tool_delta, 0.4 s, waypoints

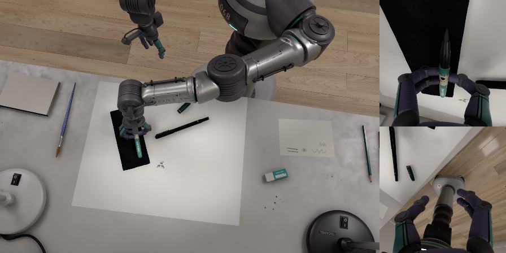R -86 744 456, 12 99 -12, -66 17 73, 40, tips 0 -26 96, 8 26 96, -8 26 96. L -144 865 264, -8 97 -24, 98 12 17, 7, tips 0 11 84, 8 -8 85, -8 -7 85. Camera 1624, 0 95 32, 100 0 0

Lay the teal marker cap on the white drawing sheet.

R500500500500500500499t500499500i500500500m500500500 L500501506500500500493t500494497i500506497m500505498
